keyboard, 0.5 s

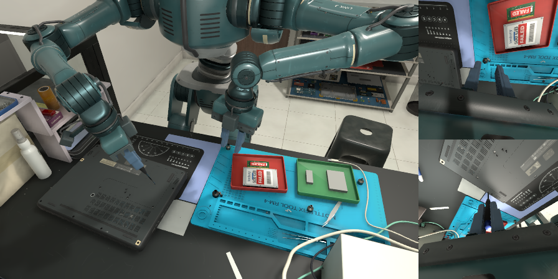R -188 454 430, 29 96 6, -44 7 89, 10. L 42 468 497, -12 99 -3, 85 9 -51, 28. Base. Camera 625, -2 67 74, 100 3 0

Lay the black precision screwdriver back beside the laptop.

R> a13 r7 w27 k18 q46 l17 x10 L> a102 r20 s8 k14 e23 j21
